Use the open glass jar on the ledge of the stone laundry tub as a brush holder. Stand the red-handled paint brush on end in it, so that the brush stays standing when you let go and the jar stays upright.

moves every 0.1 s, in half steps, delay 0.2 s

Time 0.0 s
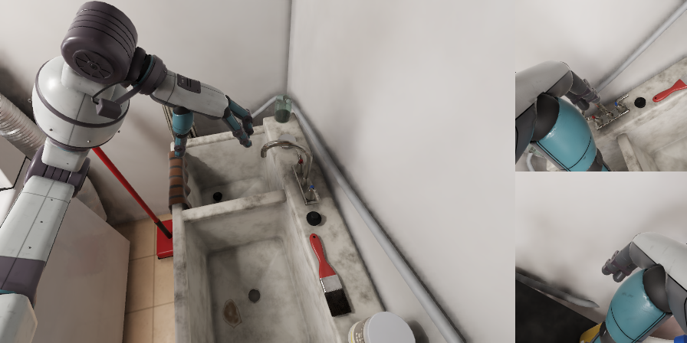C554 R565543159500600500598499521119t521486652i530630654m506630655e482525059 L473600341500600499402500479119t521514652i530370654m506370654e370626345

hold
L513510490t500497501i500503501m500504500
L533526475501498502500t500493501i500507501m500507500
L551542461t500490501i500510501m500510500
L564552451503498503500t500494500i500510500m500510500
L568558445t500495500i500503500m500505500
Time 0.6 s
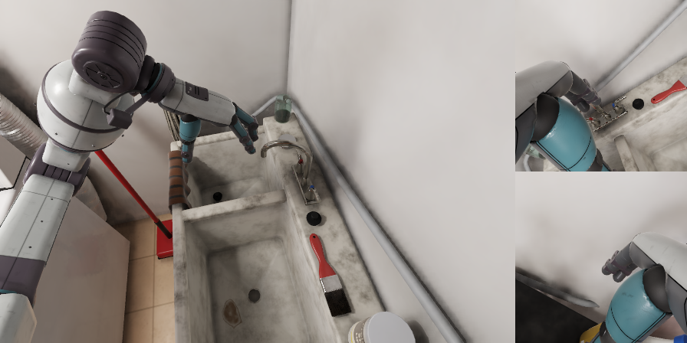C554 R565543159501600500598499521119t521486652i530630654m506630655e482525059 L478603338499600500402499478111t522508653i530377655m506375654e370625346

L569562443501498502500t500499500i500499500m500501500
L567566443t500491501i500504500m500503500
L566566446500498500500t500498500i500501500m500502500
L566568446t500497500
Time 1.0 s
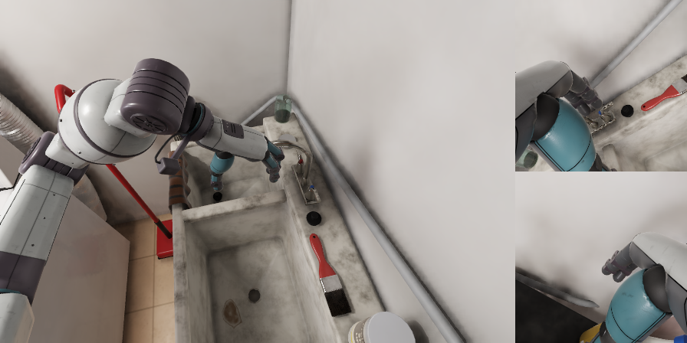C554 R565543159500600500598499521119t521486652i530630654m506630655e482525059 L492616327496600501403497477100t522502653i530382655m506382654e373619348

L566568446502500499500t500502500i500500499
L565570444t500501500i500501500
L564570445
L562572446
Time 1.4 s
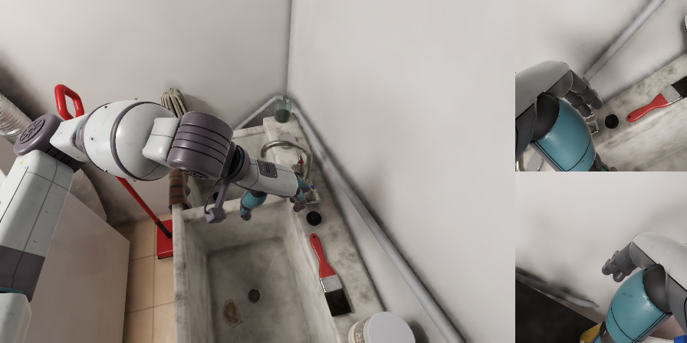C554 R565543159501600500598499521119t521486652i530630654m506630655e482525059 L505630316495600502403496476094t522499654i530384655m506384654e379607350

L562572447498502496500
L565572449e574438501
L565572449e584440497
L567578448496500495500
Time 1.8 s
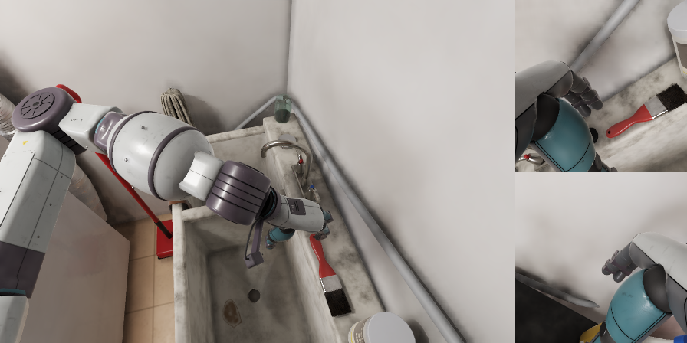C554 R565543159501600500598499521119t521486652i530630654m506630655e482525059 L518644305495600503403496477095t522500654i530384655m506384654e391591351

L566580450496502495500
L560574457498502494500
L554574464498502494500
L546566474498502494500
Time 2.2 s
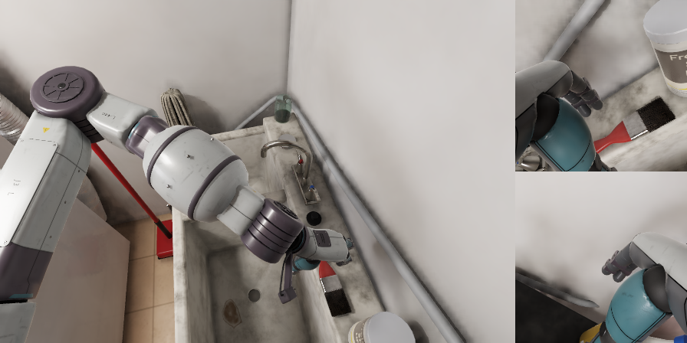C554 R566543159500600500598500521119t521486652i530630654m506630655e482525059 L532660295497600501403497477095t522500654i530384655m506384654e410579350

L535556485
L521538493498500496500
L510516498498500496500
hold
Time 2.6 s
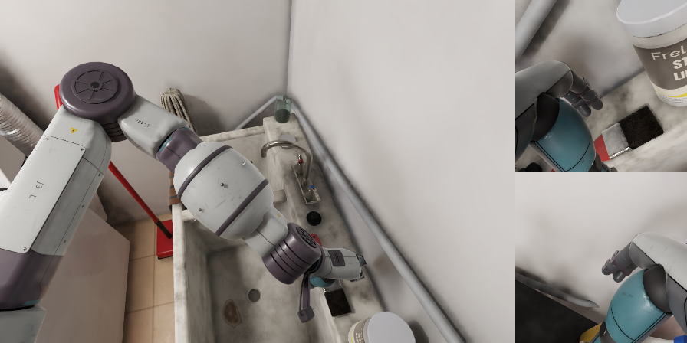C554 R565544159500600500598499521119t521486652i530630654m506630655e482524059 L540673290498600501402499478095t522500654i530384655m506384654e426576346

L498498501
hold
hold
L508520503t500499500m500502500
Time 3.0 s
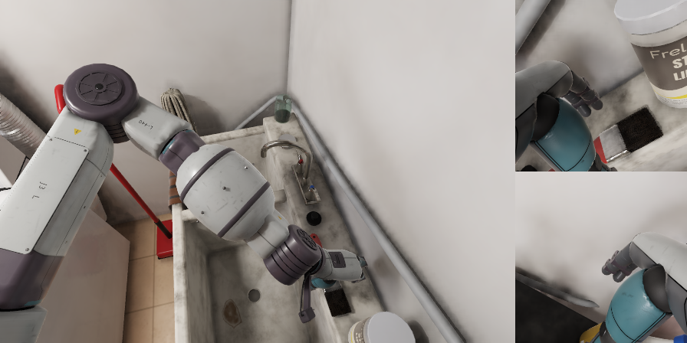C554 R565543159501600500598499521119t521486652i530630654m506630655e482524059 L541674290500600500402500478095t522500654i530384655m506384654e427577346

L513536505t500496500i500504500m500506500
L511546506t500492500i500507500m500509500
L508542503t500490500i500510500m500505500
L503536501t500497500i500508500m500505500
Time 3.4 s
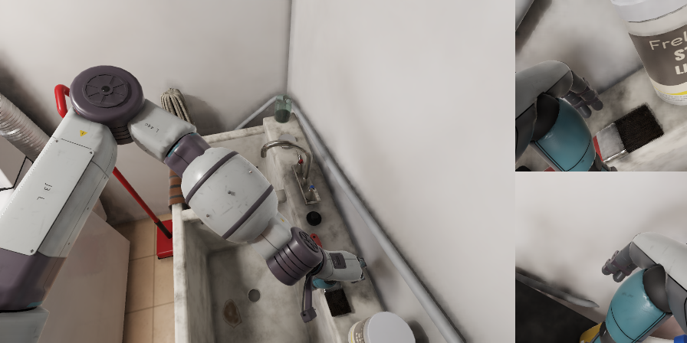C554 R565543159500600500598499521119t521486652i530630654m506630655e482525059 L543679290500600500402500478089t522497654i530387655m506388654e430578346

L500526500t500497500i500503500m500505500
Lt500498500i500502500m500504500
L497508499
Li500502500m500501500
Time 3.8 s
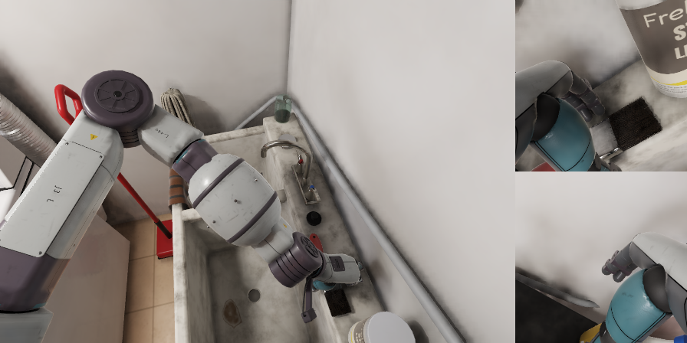C554 R565543159500600500598499521119t521486652i530630654m506630655e482524059 L544685291500600500402500478074t522490654i530396655m506395654e433580346

Lt500491500i500507500m500504500
Lt500489499i500509499
L497502499t500485499i500512499m500507499e502502499
L497498499t501485498i500515499m500509499e500504500
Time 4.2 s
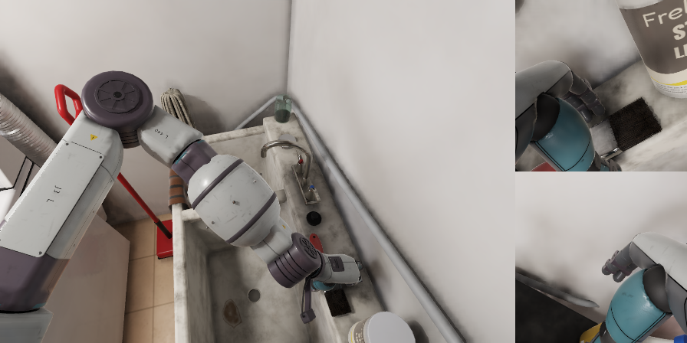C554 R565544159500600500598499521119t521486652i530630654m506630655e482525059 L544685291501600500402501478067t522484654i529397655m506397654e432580346

L498498501t501486498i500513499m500511499
Lt501487497i500512498m500509499
Lt501486498i500513498m500507500
Lt501485497i500513498m500507499
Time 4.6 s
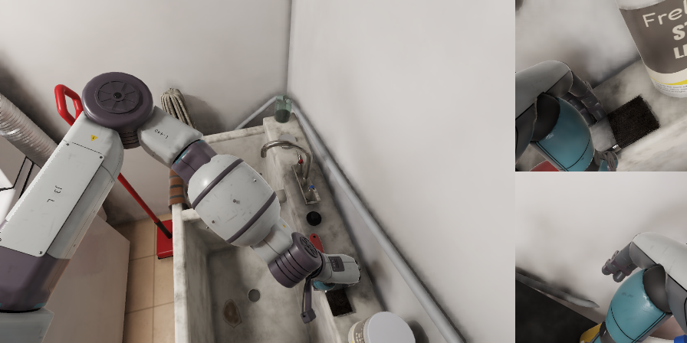C554 R565543159500600500598500521119t521486652i530630654m506630655e482525059 L543685291500600500402500478046t522474653i530408654m506407654e432581346

Lt501484497m500506499
Lt501483497
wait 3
L500488500
L500474500
L495460498
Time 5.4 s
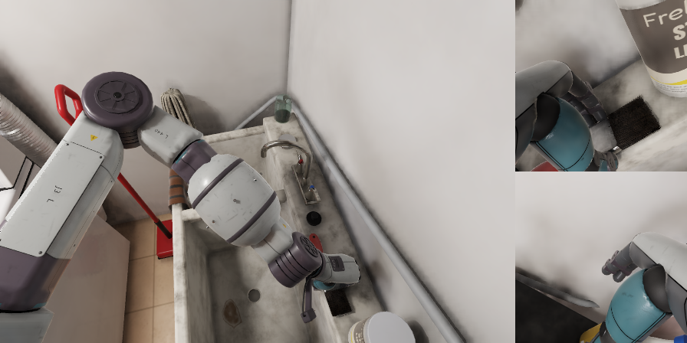C554 R565543159500600500598500521119t521486652i530630654m506630655e482525059 L543685291500600500402500478046t522475653i530409654m506409654e432581346

L490454498
L486454497
L486460497
L490476498
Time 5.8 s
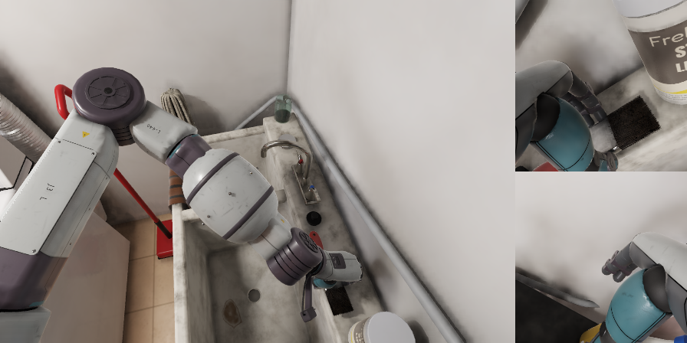C554 R565544159500600500598500521119t521486652i530630654m506630655e482525059 L542678290500600500402500478046t522475653i530409654m506409654e429578346

hold
hold
hold
L493474518500490494500
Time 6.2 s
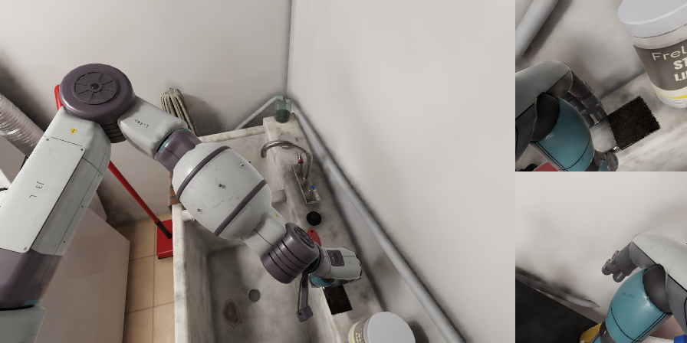C554 R565543159500600500598499521119t521486652i530630654m506630655e482525059 L540672290500600500402500478046t522475653i530409654m506409654e425577347

L483448537499482487500
L473428555497476482500
L467422562496472480500
L468420568496468480500
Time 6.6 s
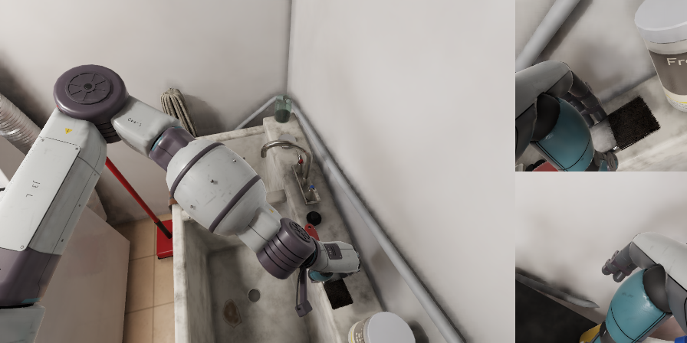C554 R566544159500600500598500521119t521486652i530630654m506630655e482525059 L539667294504600500404504472046t522475653i530409654m506408654e419579348

L469420570496466480500
L469420572496466480500
L469422576497466482500
L468424579497466482500
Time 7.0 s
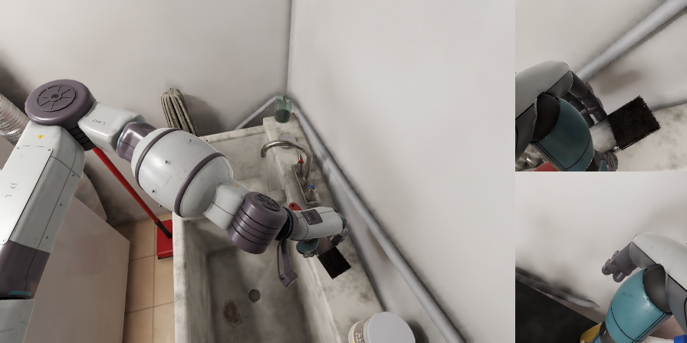C554 R565543159500600500598499521119t521486652i530630654m506630655e482525059 L533651307519598498414516451046t522475653i530409654m506409654e399588351

L469426580497466482500
L472430583496466480500
L474434587496468480500
L475438589496468480500
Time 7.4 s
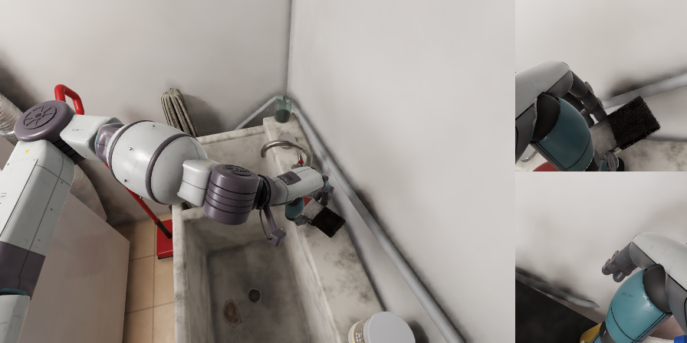C554 R565543159500600500598500521119t521486652i530630654m506630655e482525059 L527634323533594501431525432046t522475653i530409654m506409654e384601351

L476440593493468479500e471532493
L478444596492470477500e468528492
L479450598494470476500
L480456602494470474500
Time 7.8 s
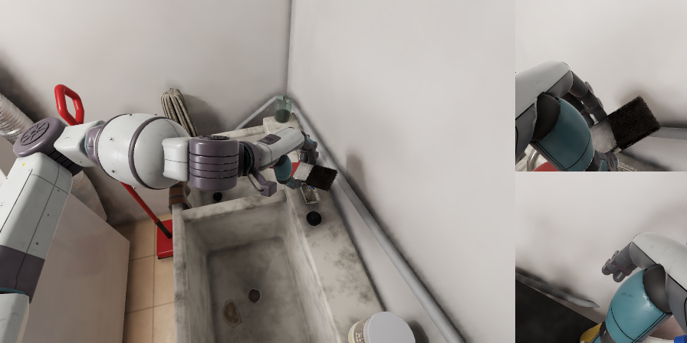C554 R565544159500600500598500521119t521486652i530630654m506630655e482525059 L522621342546589505453530417046t522475653i530409654m506409654e376610349

L483462603493472473500
L484468605492474471500
L486472606494476470500
L487480608493478468500e488526492
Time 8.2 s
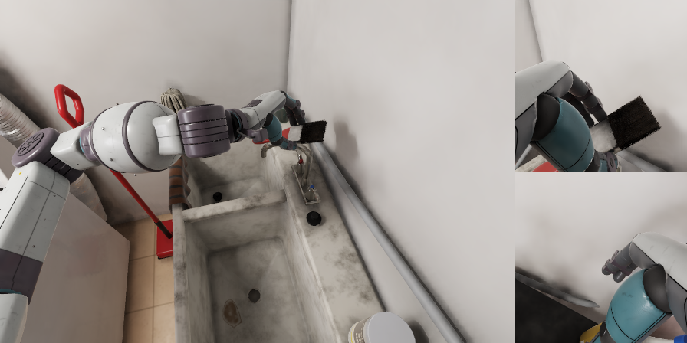C554 R565544159500600500598499521119t521486652i530630654m506630655e482524059 L518611363560579511476531408046t522475653i530409654m506409654e371617348

L488486609493478468500e486522493
L488494609494480466500e488524492
L490498611494482466500
L490508611493484464500
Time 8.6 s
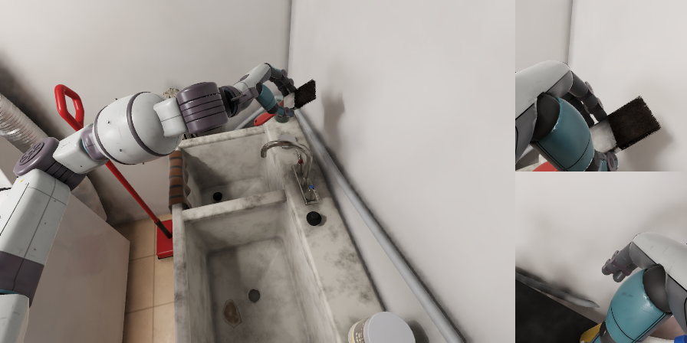C554 R565544159500600500598500521119t521486652i530630654m506630655e482525059 L516606386573566517498527404046t522475653i530409654m506409654e369623346

L490512611493486464500
L490520611495488463500e500526494
L488526611494488461500e505524496
L487534608494490461500e509526496
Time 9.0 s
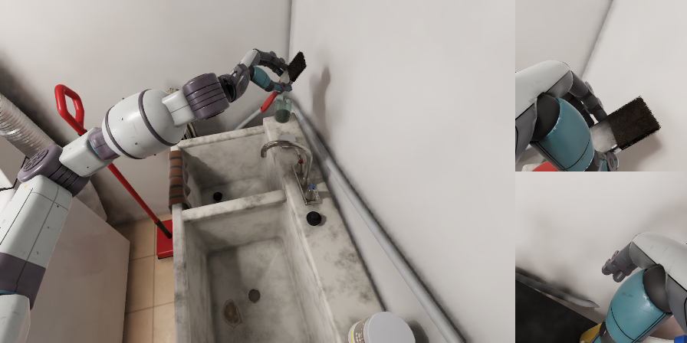C554 R565543159500600500598499521119t521486652i530630654m506630655e482525059 L514606409585547523515520403046t522475653i530409654m506409654e368628345

L488538605494492461500
L487542597495494463500t503483497
L485542587496496465500
L487536566498496470500
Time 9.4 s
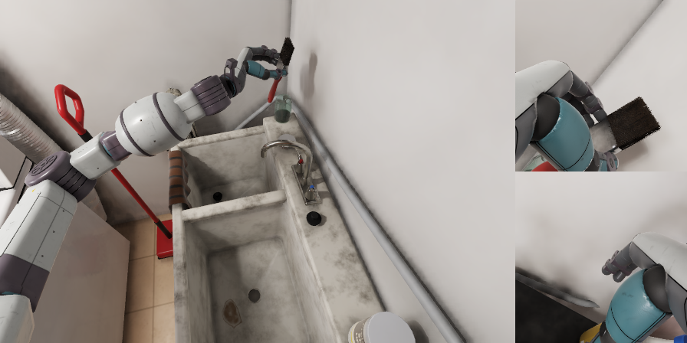C554 R565543159501600500598499521119t521486652i530630654m506630655e482525059 L512612432593524527525510404046t522475653i530409654m506409654e369633344

L493526544499498477500e529552488
L498514520498498486500e518530492
L498504505e507512497
Le502506499
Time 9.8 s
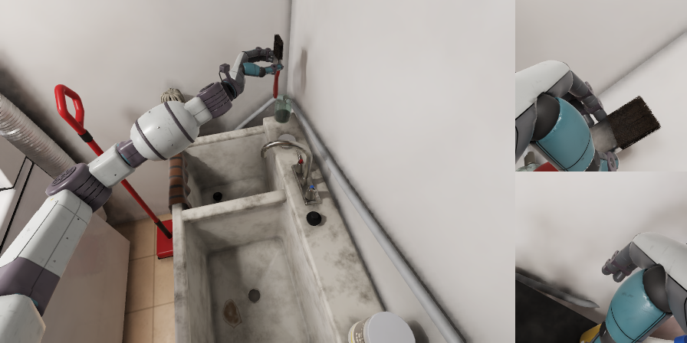C554 R565543160501600500598499521119t521486652i530630654m506630655e482525059 L509619447596505528528502404046t523475653i530409654m506409654e375644342

hold
L503500501
L512502512
L521508524502498499500
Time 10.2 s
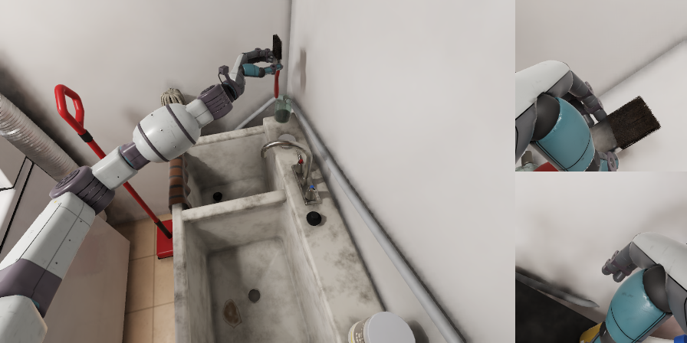C554 R565544159500600500598500521119t521486652i530630654m506630655e482525059 L509619448596503529529501404046t523475653i530409654m506409654e376646341

L527514534
L528524536502498499500
L518538527503498497500
L506554515
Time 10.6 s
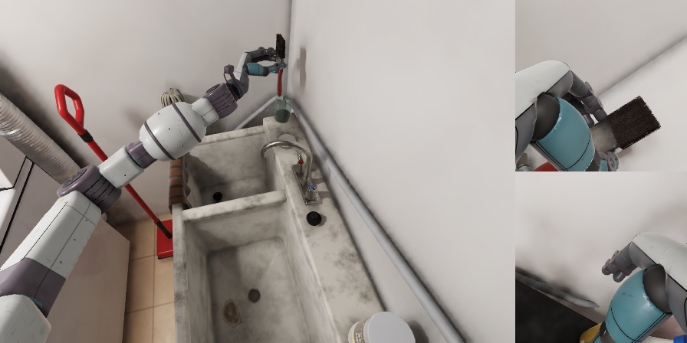C554 R565543159501600500598499521119t521486652i530630654m506630655e482525059 L513621452595502530530501405046t523475653i530409654m506409654e382646342

L496564506500498496500e524560475
L492562501501498493500e520562470
L490566498t501483497e518566466
L492564497502500495500e520564465
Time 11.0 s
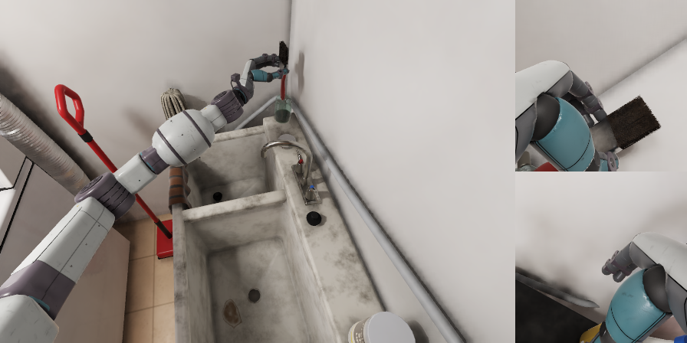C554 R565543159500600500598499521119t521486652i530630654m506630655e482525059 L515630456595500530530502405046t523475653i530409654m506409654e389654340

L493562499502500495500
L491558499502500495500
L491550499500500496500
L493540499500500496500
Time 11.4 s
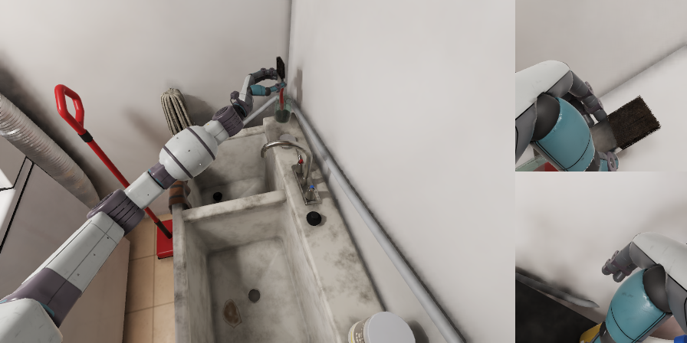C554 R565543159500600500598500521119t521486652i530630654m506630655e482525059 L514644455595496531531502405046t522475653i530409654m506409654e392666333

L495530498
L497524499501498497500
L498512501
hold
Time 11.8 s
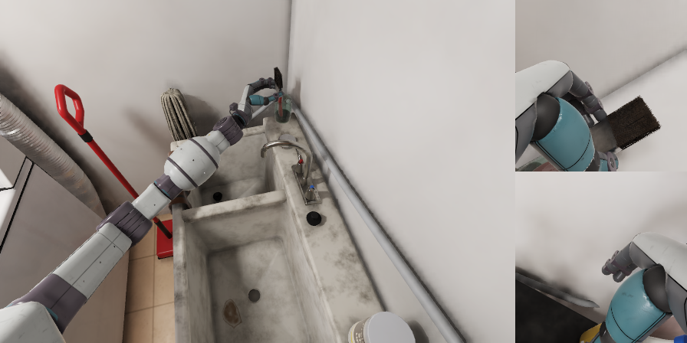C554 R565543159500600500598499521119t521486652i530630654m506630655e482524059 L512653455595494530531502405046t522475653i530409654m506409654e396674328

L498500501
hold
hold
L500500500
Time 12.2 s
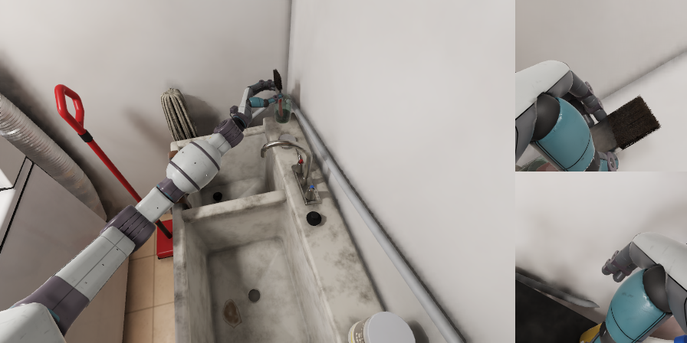C554 R565544159500600500598500521119t521486652i530630654m506630655e482524059 L512654455595493531531502405046t522475653i530409654m506409654e398676327

Lt500491499i500506499m500503499
L500504500t499500500i500501500m500501500
Lt500501500i500499500m500499500
L497502499
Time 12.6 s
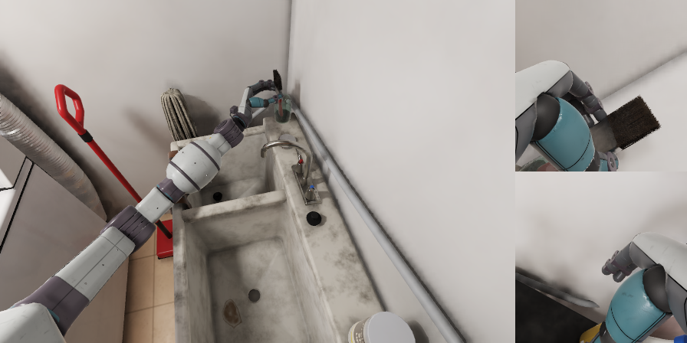C554 R565544159500600500598500521119t521486652i530630654m506630655e482524059 L512654455595493531531502405046t522476653i530409654m506409654e398676326

Li500499500m500498500
L498502501t500501500i500499500
L494500500t500505500i500495500m500495500
L486500497t499509500i500491500m500492500
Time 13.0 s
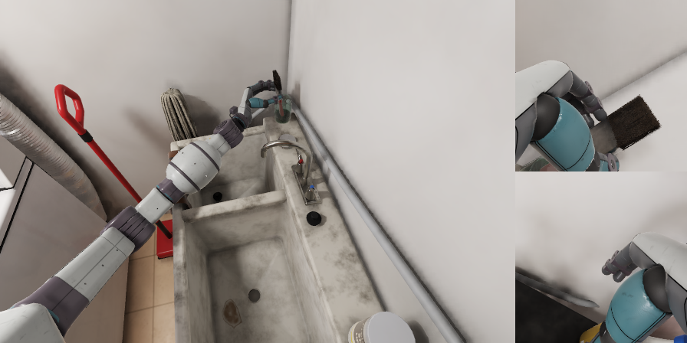C554 R565543159500600500598500521119t521486652i530630654m506630655e482524059 L512655455595493531531502405050t523478653i530408654m506407654e398676326

L471498493t499510500i500489500m500489500
L456496488t499510500i500489500m500489500
L442484486500502500500
L435470484i500497500e415478504
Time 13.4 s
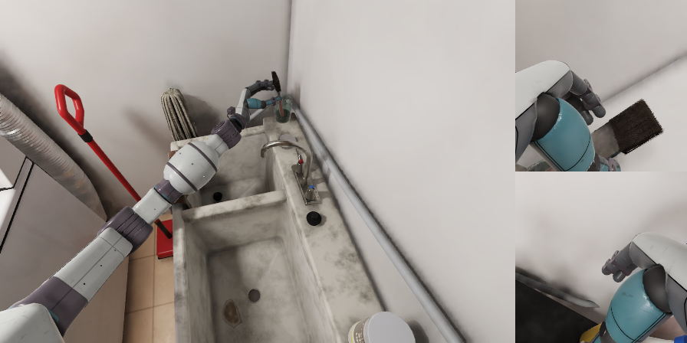C554 R566544159500600500598500521119t521486652i530630654m506630655e482525059 L509655454595493531532502405066t522486653i530399655m506399654e394677326

L433458485e412468507
L435452486e420468506
L445454488e435476501
L455460491e450480500
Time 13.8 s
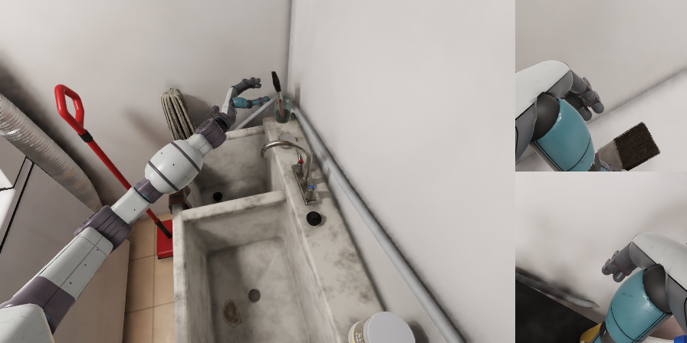C554 R565543159500600500598500521119t521486652i530630654m506630655e482524059 L496650451595493531531501405080t521492653i530392655m506392654e378673326

L469472494e467486499
hold
L498498501
hold
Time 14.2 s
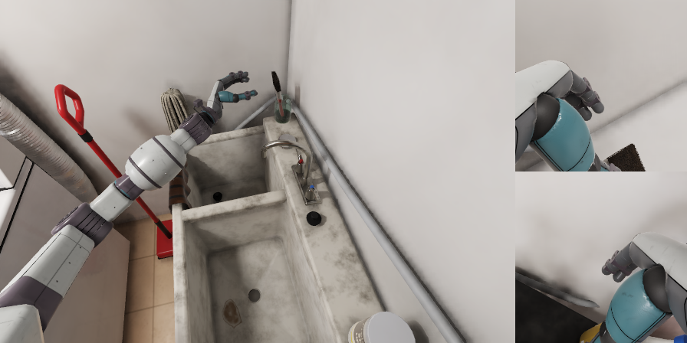C554 R565543159500600500598500521119t521486652i530630654m506630655e482524059 L486641449595493531531501405080t521492653i530392655m506392654e367669326

L500500500
hold
hold
hold
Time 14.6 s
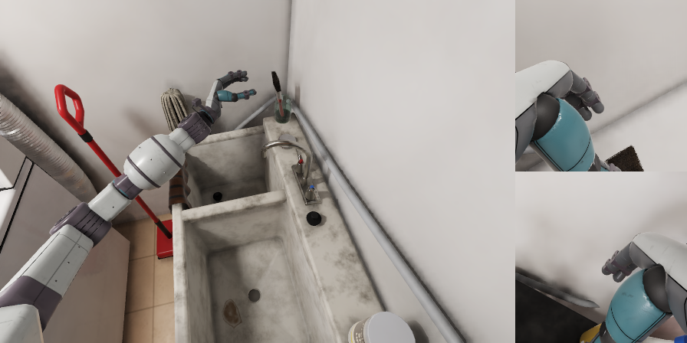C554 R565544159500600500598500521119t521486652i530630654m506630655e482524059 L485641449595493531531502405080t521492653i530392655m506392654e367669326

hold
hold
hold
hold
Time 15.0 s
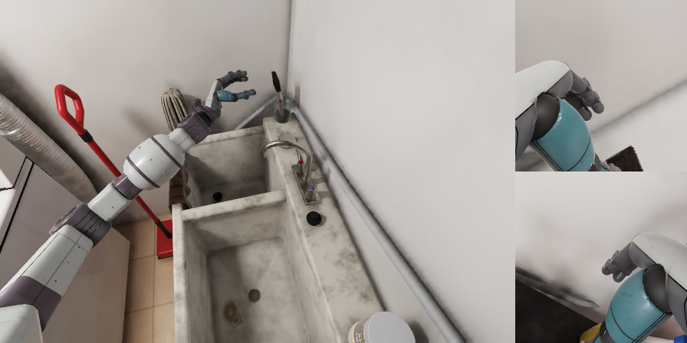C554 R565543159500600500598499521119t521486652i530630654m506630655e482524059 L485641449595493531531502405080t521492653i530392655m506392654e367669326

hold
hold
hold
hold
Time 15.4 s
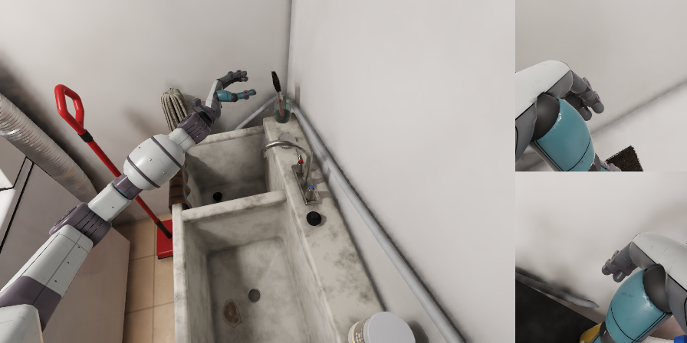C554 R565543159500600500598499521119t521486652i530630654m506630655e482524059 L485641449595493531531502405080t521492653i530392655m506392654e367669326

hold
hold
hold
hold
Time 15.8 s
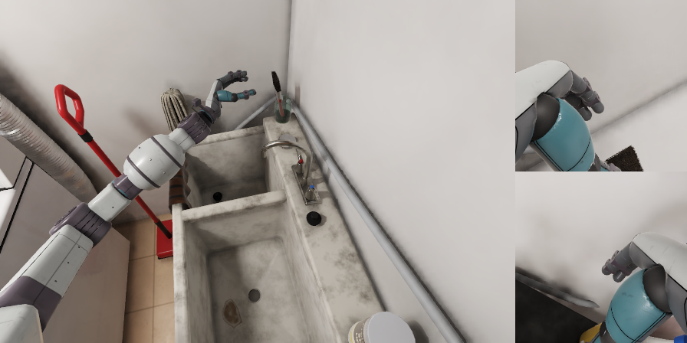C554 R565543159500600500598500521119t521486652i530630654m506630655e482524059 L485641449595493531531502405080t521492653i530392655m506392654e367669326

done
